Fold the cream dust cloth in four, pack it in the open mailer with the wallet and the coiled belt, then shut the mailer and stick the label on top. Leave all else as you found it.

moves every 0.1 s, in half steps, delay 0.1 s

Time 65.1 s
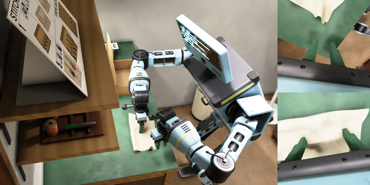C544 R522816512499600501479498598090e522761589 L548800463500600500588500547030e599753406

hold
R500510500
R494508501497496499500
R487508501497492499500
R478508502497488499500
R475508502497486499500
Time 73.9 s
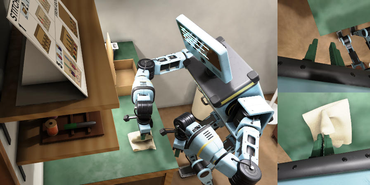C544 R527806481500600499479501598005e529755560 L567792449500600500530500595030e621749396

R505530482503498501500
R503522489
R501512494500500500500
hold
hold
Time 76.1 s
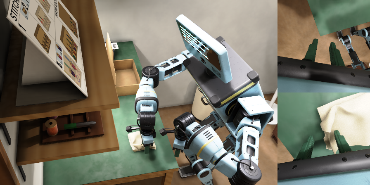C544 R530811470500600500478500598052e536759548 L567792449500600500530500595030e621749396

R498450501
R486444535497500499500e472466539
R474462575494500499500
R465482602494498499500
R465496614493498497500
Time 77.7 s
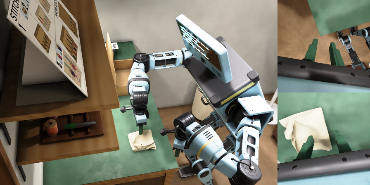C544 R522808498502600493477507597052e523760579 L567792449500600500530500595030e621749396

R505530490
R502532496498498501500
R500530500
R500524500
R500518500
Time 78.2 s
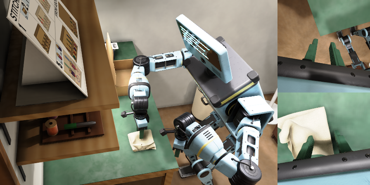C544 R523815496502600493473507596052e523764578 L567792449500600500530500595030e621749396

hold
R500512500
R500510500
R500510500499500498500
hold
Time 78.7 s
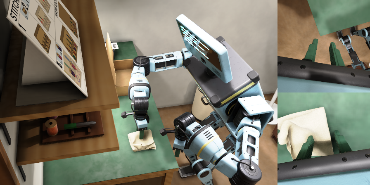C544 R523816497501600494473506596052e524764577 L567792449500600500530500595030e621749396

hold
R501510497499500498460
R502508492499500498460
R504508483497500499460
R504506483497498499490
R504504488497498499491
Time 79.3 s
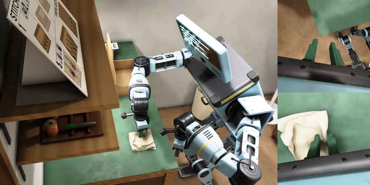C544 R523816495501600494473506596015e524764576 L567792449500600500530500595030e621749396

R501506497499500498490
R502506499499500498490
R501506502500500500494
R500506500500500500494
R501508502
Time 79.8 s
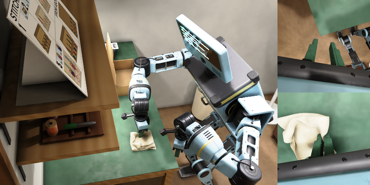C544 R524816494501600493473507596005e524764575 L567792449500600500530500595030e621749396

hold
hold
R501508502502500499490
hold
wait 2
R499490506
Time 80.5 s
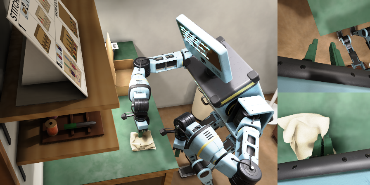C544 R524816494502600493473507596003e524764575 L567792449500600500530500595030e621749396

R499480510502500499507
R496466517500500500500
R493454523
R488438534
R487432543
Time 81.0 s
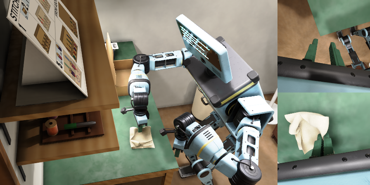C544 R523808498502600493473507596003e523761578 L567792449500600500530500595030e621749396

R484430553
R482436558e494462551
R480444567503502501500
R478456578
R477472588504502500500
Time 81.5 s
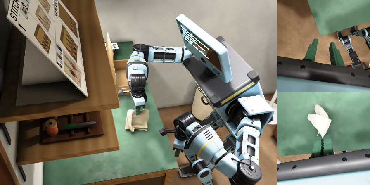C544 R518791514501600494474506596003e522752592 L567792449500600500530500595030e621749396

R476484593504502500500
R474490594506504501500
R475494596506504501500e513494581
R475496596506504501500
R475496596506502501500
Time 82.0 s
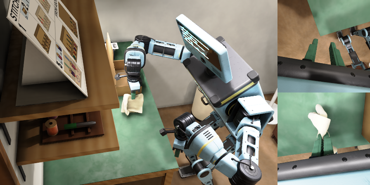C544 R512787540500600497477503597003e524751613 L567792449500600500530500595030e621749396

R476498590504502500500
R478500585504502500500
R481504578503502501500
R484506572
R484510569e528500553
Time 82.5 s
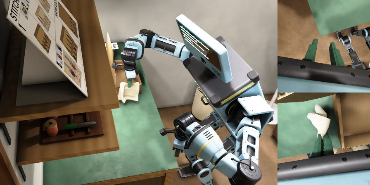C544 R507787563500600500478500598003e530752632 L567792449500600500530500595030e621749396

R485512566
R484512562
R484510557
R488510548
R492508536501500502500
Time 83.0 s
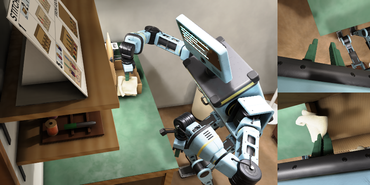C544 R503790580501600500478500598003e538753645 L567792449500600500530500595030e621749396

R496504519
hold
hold
hold
hold
